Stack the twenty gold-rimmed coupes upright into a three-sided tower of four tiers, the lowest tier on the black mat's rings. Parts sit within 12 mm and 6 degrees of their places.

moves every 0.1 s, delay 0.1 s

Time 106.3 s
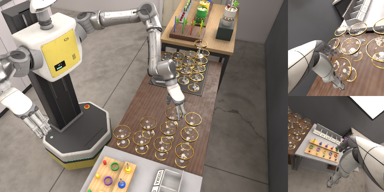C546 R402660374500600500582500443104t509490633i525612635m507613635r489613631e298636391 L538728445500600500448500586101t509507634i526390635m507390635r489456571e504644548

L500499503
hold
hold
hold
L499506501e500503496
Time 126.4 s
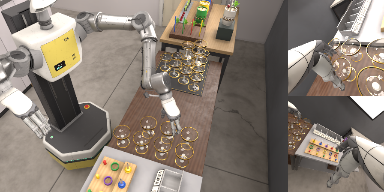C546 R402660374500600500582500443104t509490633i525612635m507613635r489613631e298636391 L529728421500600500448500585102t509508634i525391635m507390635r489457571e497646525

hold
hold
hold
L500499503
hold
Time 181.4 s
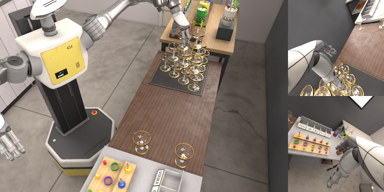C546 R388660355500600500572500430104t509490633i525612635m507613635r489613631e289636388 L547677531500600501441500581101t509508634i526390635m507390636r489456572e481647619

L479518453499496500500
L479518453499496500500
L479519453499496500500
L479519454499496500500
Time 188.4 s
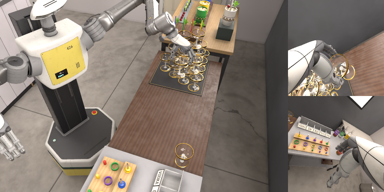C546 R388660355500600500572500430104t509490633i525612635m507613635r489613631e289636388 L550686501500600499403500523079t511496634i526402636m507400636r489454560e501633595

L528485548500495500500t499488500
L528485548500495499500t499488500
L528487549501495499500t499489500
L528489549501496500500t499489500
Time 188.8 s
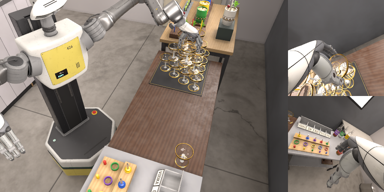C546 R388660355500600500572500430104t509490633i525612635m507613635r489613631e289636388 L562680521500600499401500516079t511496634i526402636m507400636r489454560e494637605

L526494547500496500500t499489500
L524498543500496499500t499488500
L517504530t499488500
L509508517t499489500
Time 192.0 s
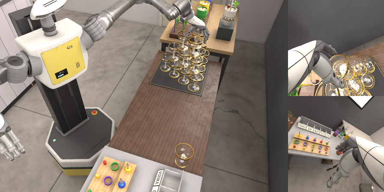C546 R388660355500600500572500430104t509490633i525612635m507613635r489613631e289636388 L576683545499600502400499509093t510504634i526395636m507394636r489455565e489641611

L496477489499501500500t499504500i499495500
L494487475500503500500r500501503
L492501461500505500500
L490511453500507500500
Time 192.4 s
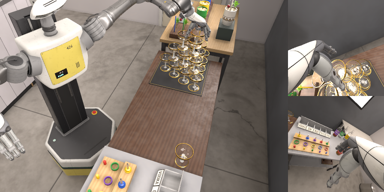C546 R388660355500600500572500430104t509490633i525612635m507613635r489613631e289636388 L574677538500600501401500512102t509508634i525390636m507391636r489457571e490639609

L489515450500507500500
L488517449500508500500
L488517449499508500500
L488517449499509500500
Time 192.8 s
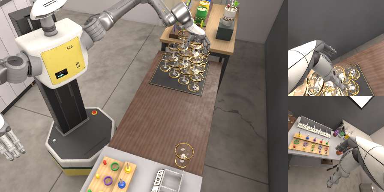C546 R388660355500600500572500430104t509490633i525612635m507613635r489613631e289636388 L570683516500600501403500523101t509508634i525390636m507391636r489457571e498635600

L488516449499509500500e517490468
L488516449499509500500e517490465
L489515449499509500500e517492464
L489517450500509500500e518496462
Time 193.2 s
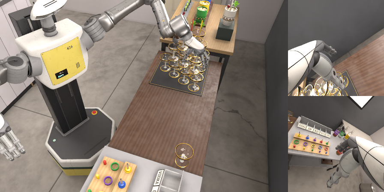C546 R388660355500600500572500430104t509490633i525612635m507613635r489613631e289636388 L566691494500600501406499535101t509508634i525390636m507391636r489457571e505631587

L489517450500509500500e516496461
L489517450499510500500
L489516449499510499500
L489516450499510499500
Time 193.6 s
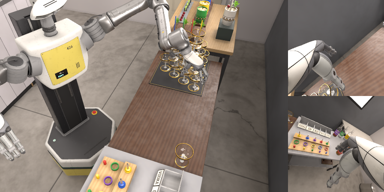C546 R388660355500600500572500430104t509490633i525612635m507613635r489613631e289636388 L562698472500600501412499548101t509508634i525390636m507391636r489457571e512630571

L489516449499510500500
L489517450499509500500e509505455
L489516450499509500500e507506454
L489516449499510499500e506509454
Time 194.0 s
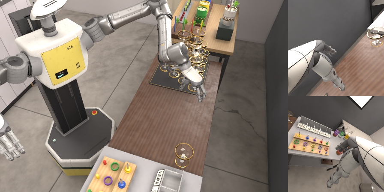C546 R388660355500600500572500430104t509490633i525612635m507613635r489613631e288636388 L557706450500600501420499560101t509508634i525390636m507391636r489457571e517631553

L490516449499510499500e505513453
L490516450499509500500e502513452
L490516450499508500500e499514452
L490516449499508499500e497517452
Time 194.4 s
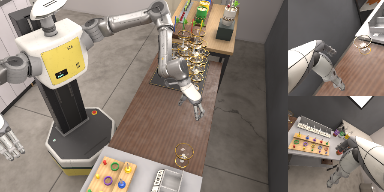C546 R388660355500600500572500430104t509490633i525612635m507613635r489613631e288636388 L553713428499600501429499570101t509508634i525390636m507391636r489457571e519635533

L490516450499508499500e495519451
L490516450499508499500e492520451
L490516450499508499500e488520451
L491516452499507500500
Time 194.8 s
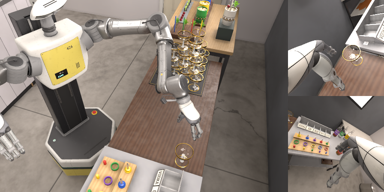C546 R388660354500600500572500430104t509490633i525612635m507613635r489613631e288636388 L549721406500600502438499578101t509508634i525390636m507391636r489457571e517642513

L492514456499506500500
L494512468499504499500
L497509481
L500504494499501499500
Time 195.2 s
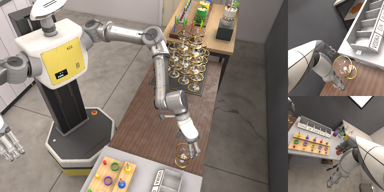C546 R388660354500600500572500430104t509490633i525612635m507613635r489613631e288636388 L545727390500600501444499583101t509508634i525390636m507391636r489457571e511651495

hold
L501498502
hold
hold
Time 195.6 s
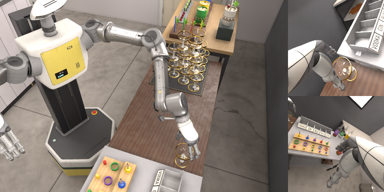C546 R388660355500600500572500430104t509490633i525612635m507613635r489613631e288636388 L545728388500600501445499583101t509508634i525390636m507391636r489457571e510652493

hold
hold
L501499503
hold
hold
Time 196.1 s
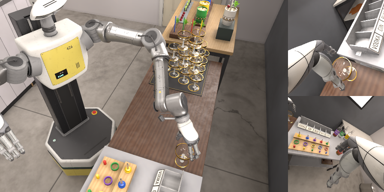C546 R388660354500600500572500430104t509490633i525612635m507613635r489613631e288636389 L546728389500600501445500583101t509508634i525390636m507391636r489457571e510653493

hold
L499505501499499500500
L499511501t500499500i500499500m500501500
L499515502t501495500i500503500m500504500
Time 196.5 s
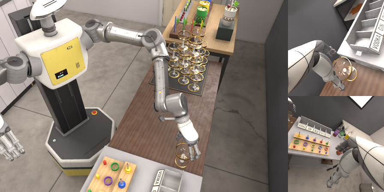C546 R388660354501600500572500430104t509490633i525612635m507613635r489613631e288636388 L546730389500600500444500583101t509508634i525390636m507391636r489457571e510653493

L500515502t501492500i500506500m500508500
L500511502t502490500i501508500m500510500
L499506501t502490500i501505499m500511500
L499502501t501496500i500506499m500505500
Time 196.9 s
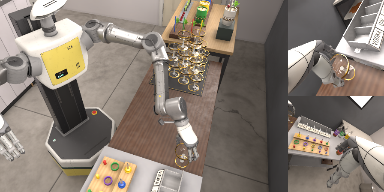C546 R388660354500600500572500430104t509490633i525612635m507613635r489613631e288636388 L546735389500600500444500583083t511499634i526398636m507400636r489457571e511657493

Lt500501500i500507499m500499500
Lt500496501i500498500m500502500
Lt501489501i500498501m500504500r500500498
Lt501483501i499500501m500507500r500500497
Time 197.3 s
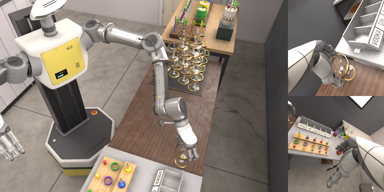C546 R388660354500600500572500430104t509490633i525612635m507613635r489613631e288636388 L546736388500600500444500583082t511498634i526400636m507401636r489457571e511658493

Lt501486500i499504500r500500497
L500495502t500488500m499509499r500500497
L500489503t500488500r500500497e498492499
L500476506499500500500t500488500r500500497
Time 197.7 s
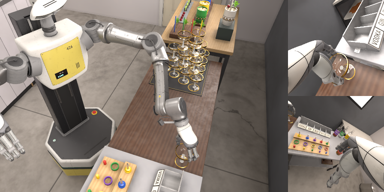C546 R388660354500600500572500430104t509490633i525612635m507613635r489613631e288636388 L546735389500600500444500583079t511495634i525400636m507400636r489456567e511657493

L501462512t500488500r500500497
L503454521t500488500i500504501r500499497
L504452528t499488500r500499497
L506455535t499488500e507469532
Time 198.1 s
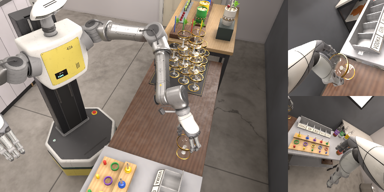C546 R388660354501600500572500430104t509490633i525612635m507613635r489613631e288636388 L546720394501600499444501583079t511495634i525400636m506400635r489456563e513648499

L507459539t499488500m501508500r500499498e506471535
L507462543t499488500e506475539
L507465545501501501500t499488500r500499499e505480541
L508467547t499488500r500498499e503481542
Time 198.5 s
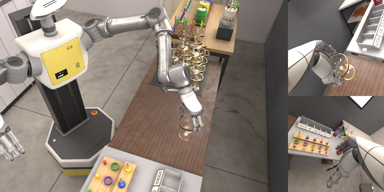C546 R388660354501600500572500430104t509490633i525612635m507613635r489613631e288636389 L549703410501600499444501583079t511496634i526400636m507400636r489455561e515635516

L508469548t499488500e501483543
L508471550t499488500e500486544
L508472550t499488500e498489544
L509473551t499488500e497492543
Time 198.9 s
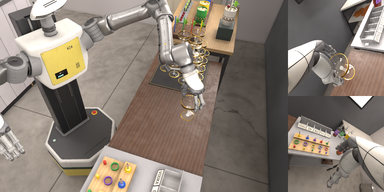C546 R388660354501600500572500430104t509490633i525612635m507613635r489613631e288636389 L552691430500600499444501583079t511495634i526400636m507400636r489453560e516628535

L509474551500501501500t499488500e495494543
L509476552t499488499e493495543
L508477552t498488499
L508477552t498488500
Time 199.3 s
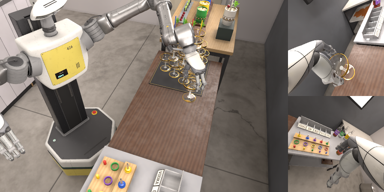C546 R388660355500600500572500430104t509490633i525612635m507613635r489613631e288636388 L556681451500600499445501584079t511495634i526400636m507400636r489453560e514625555

L509478553501501500500t498488500
L509479553t498488500
L509479553t498488500i500503500
L509479553t498488500
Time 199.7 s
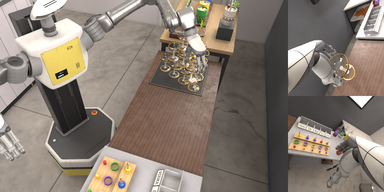C546 R388660355500600500572500430104t509490633i525612635m507613635r489613631e288636388 L559672473500600499446501584079t511496634i526400636m507400636r489453560e509626574

L509479553t498488500m499508499
L509480553t498488500e486504529
L509480554501501500500t498488500e486504527
L509481554t498488500
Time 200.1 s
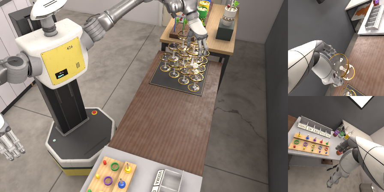C546 R388660355500600500572500431104t509490633i525612635m507613635r489613631e289636388 L563664495500600499446501584079t511496634i526400636m507400635r489453560e503628588

L509482553t498488500
L509482553t498488500m500508500
L509483554500501501500t498488500
L508483554t498488500
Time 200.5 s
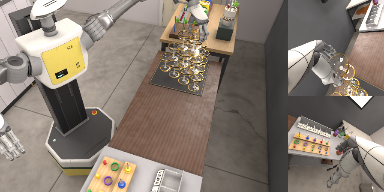C546 R388660355500600500572500430104t509490633i525612635m507613635r489613631e289636388 L567657517500600499447501585079t511496634i526400636m507400635r489453560e497632599

L508485554t498488500
L509486555t498488500
L509489555501500500500t498488500
L508494553t497488500
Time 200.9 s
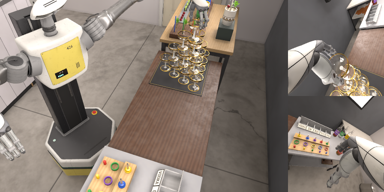C546 R388660355500600500572500430104t509490633i525612635m507613635r489613631e289636388 L570651540500600499448501585079t511496634i526400636m507400635r489453560e492635606

L508500550t497488500
L506506539t497488500
L503511523t497488500
L500510509t497488500
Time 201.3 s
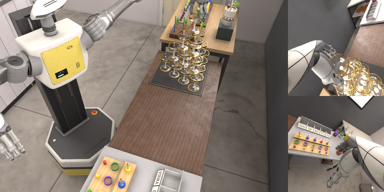C546 R388660355500600500572500430104t509490633i525612635m507613635r489613631e289636388 L573652558500600499448501585079t511496634i526400636m507400635r489453560e489638610

L499504502t497488500
Lt497488500
Lt497488500
Lt497488500
Lt497488500
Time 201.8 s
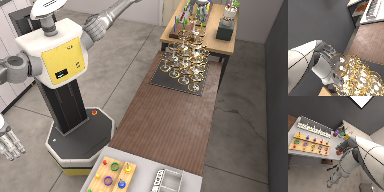C546 R388660355500600500572500430104t509490633i525612635m507613635r489613631e289636388 L573655559499600499448500585079t511496634i526400636m507400635r489453560e488638611

Lt497488500
L498498499t497488500
L497498499t497488500
Lt496488500
Lt496488500
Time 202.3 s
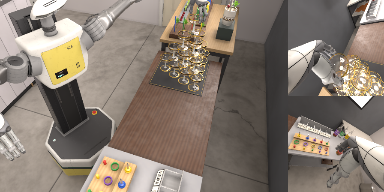C546 R388660355500600500572500430104t509490633i525612635m507613635r489613631e289636388 L573654559500600499448500585079t511496634i526400636m507400635r489453560e488638611

Lt496488500
L499499501500501500500t496488500
L500504501t496488500
L501509500501501499500t496488500m501508500
L500510500t496488500
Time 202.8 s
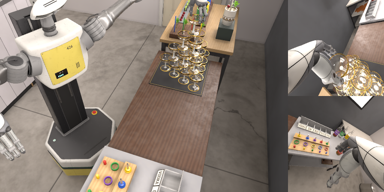C546 R388660355500600500572500430104t509490633i525612635m507613635r489613631e289636388 L573656559499600500449500586079t511495634i526400636m507400635r489453560e488638611

L499509501t497491500m500506500
L499506501t499497500i500501500m499502500
L499503500t500501500i500499500m499500500
L499501500m500499500
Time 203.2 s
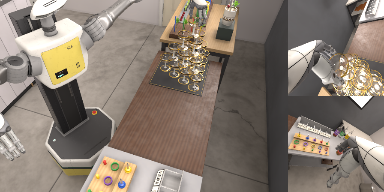C546 R388660355500600500572500430104t509490633i525612635m507613635r489613631e289636388 L574659559500600500449500586080t511496634i526400636m507400636r489453560e487639612

Li500499500m500499500
Lt500501500i500498500m500498500
Lt500502500i500496500m500497500
Lt499507500i500494500m500495500r500502503
Lt499506500r500503507
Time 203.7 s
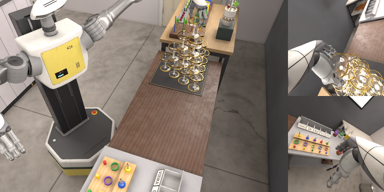C546 R388660355500600500572500430104t509490633i525612635m507613635r489613631e289636388 L574660559500600500449500586085t511498634i526397636m507398636r489453560e487639612

Li499499500r500503507
L498495501r500502507
L498488501499500500500
L497476501t499504500i500496500m500496500r500500503
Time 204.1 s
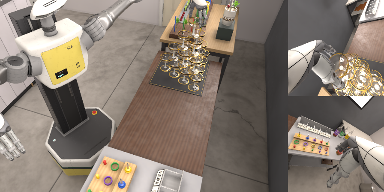C546 R388660355500600500572500430104t509490633i525612635m507613635r489613631e289636388 L574659559500600500449500586094t510504634i525394636m507394636r489456568e487639612

L494462502t499506499i500494499m500493500
L484455505r500500501
L470459510e498502503
L458470515e492512512
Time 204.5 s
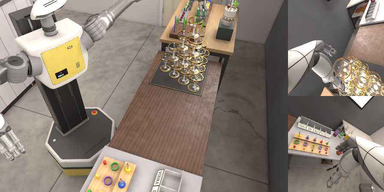C546 R388660355500600500572500430104t509490633i525612635m507613635r489613631e289636388 L571646560500600499449501586104t509509633i525388635m507388636r489457571e489637610

L450485519
L446499520
L445507520
L447510519
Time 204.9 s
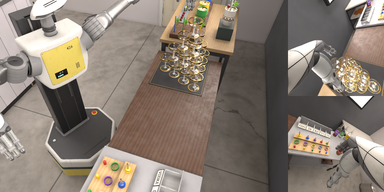C546 R388660355500600500572500430104t509490633i525612635m507613635r489613631e289636388 L552639567501600499449501586104t509510633i525388635m507387636r489457571e482645618

L449512519
L456511516
L468509511
L482507506e487506507
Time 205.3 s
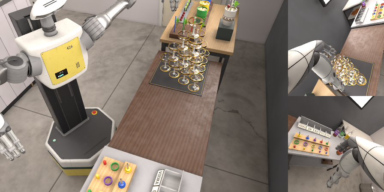C546 R388660355500600500572500430104t509490633i525612635m507613635r489613631e289636388 L531643574502600500449501586104t509510633i525388635m507387636r489457571e470657627

L492504502
hold
hold
L499499501
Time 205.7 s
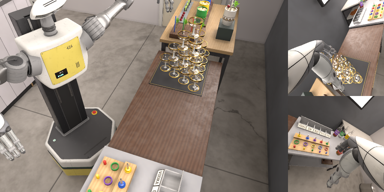C546 R388660355500600500572500430104t509490633i525612635m507613635r489613631e289636388 L527645575500600500449501586104t509510633i525388635m507387636r489457571e467659629

hold
hold
L499500501
hold
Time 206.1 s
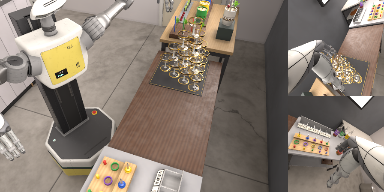C546 R388660355500600500572500430104t509490633i525612635m507613635r489613631e289636388 L527645575500600499449501586104t509510633i525388635m507387636r489457571e467659629

hold
L499499501
